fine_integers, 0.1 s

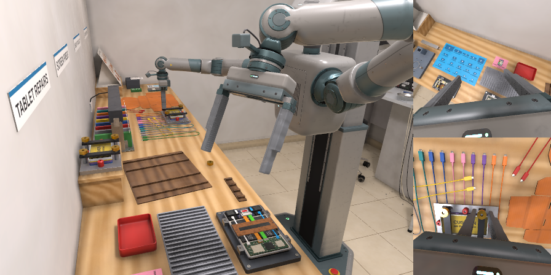R 505 -774 816, 0 0 -100, -10 -100 0, 36. L 576 538 1104, 41 25 -88, 52 -85 0, 128. Base. Camera 783 1025 1361, -27 -88 -39, -96 29 1
50508,-77373,81593,-31353,1524,2,3591,57636,53817,110355,-28099,-7894,-7153,12800,0,0,0

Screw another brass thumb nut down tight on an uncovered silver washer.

50502,-77370,81590,-31379,690,14,3591,57639,53815,110363,-28099,-7894,-7153,12800,2,20,-3
